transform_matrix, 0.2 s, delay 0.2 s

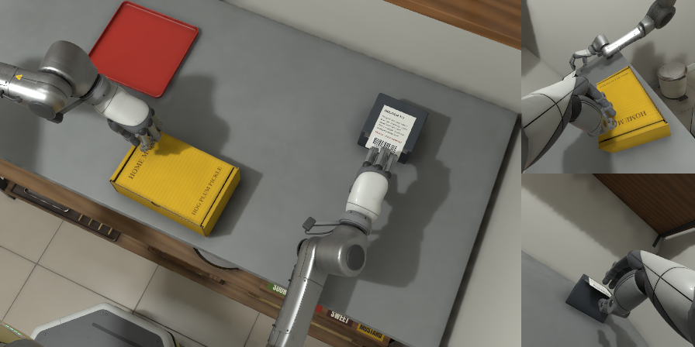R 736 -481 88, 78 -1 -63, 63 -2 78, 30, tips 15 28 134, 25 74 135, 7 74 136, -12 75 131. L 563 -13 120, -5 -7 -100, -10 99 -7, 3, tips 17 -41 134, 25 -61 136, 6 -60 135, -11 -61 132. Base. Camera 202 -469 1253, 33 16 -93, 42 -91 -1
right matrix: 0.024 0.628 0.778 0.736 1.000 -0.021 -0.014 -0.481 0.008 0.778 -0.628 0.088; gripper: 0.030; thumb: 0.015 0.028 0.134; index: 0.025 0.074 0.135; middle: 0.007 0.074 0.136; ring: -0.012 0.075 0.131
left matrix: -0.994 -0.101 -0.051 0.563 -0.097 0.993 -0.071 -0.013 0.058 -0.066 -0.996 0.120; gripper: 0.003; thumb: 0.017 -0.041 0.134; index: 0.025 -0.061 0.136; middle: 0.006 -0.060 0.135; ring: -0.011 -0.061 0.132
base: 0.000 0.000 0.000

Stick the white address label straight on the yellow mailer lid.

right matrix: 0.023 0.629 0.777 0.736 1.000 -0.021 -0.013 -0.481 0.008 0.777 -0.629 0.087; thumb: 0.015 0.027 0.134; middle: 0.007 0.074 0.135
left matrix: -0.995 0.045 -0.091 0.573 0.048 0.998 -0.028 -0.003 0.090 -0.032 -0.995 0.121; gripper: 0.004; thumb: 0.017 -0.040 0.134
